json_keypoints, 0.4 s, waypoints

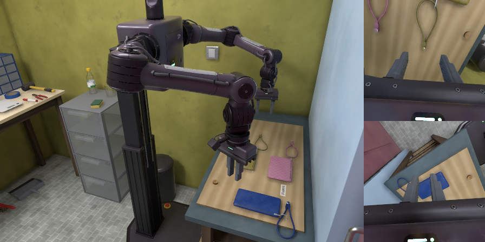R 472 -360 1127, 0 0 -100, -87 49 0, 20. L 500 286 1049, 1 -1 -100, -99 -17 0, 58. Base. Camera 576 -992 1650, -35 81 -47, 93 37 -4
{"right": {"points": [472.0, -359.6, 1246.6, 489.3, -369.3, 1126.6, 454.6, -350.0, 1126.6]}, "left": {"points": [499.2, 286.9, 1168.5, 461.3, 279.5, 1048.4, 538.2, 292.4, 1048.7]}, "base": [0.0, 0.0, 0.000]}

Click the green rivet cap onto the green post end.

{"right": {"points": [471.8, -359.1, 1246.9, 489.1, -368.7, 1126.9, 454.4, -349.4, 1126.9]}, "left": {"points": [499.9, 285.7, 1171.0, 456.6, 277.7, 1050.8, 544.5, 292.5, 1051.2]}}
